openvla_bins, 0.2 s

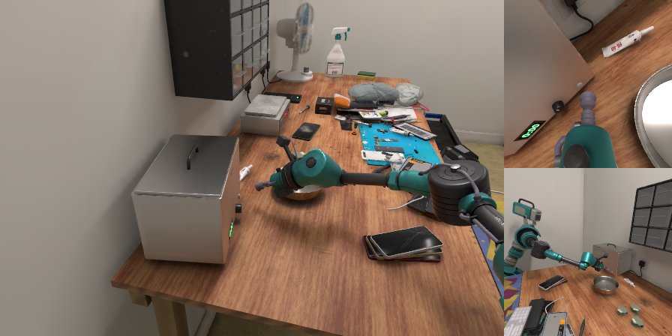R 16 49 900, -75 27 60, 57 -21 80, 40. Camera 554, 0 -86 -50

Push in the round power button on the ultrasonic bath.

126 139 137 129 129 128 255
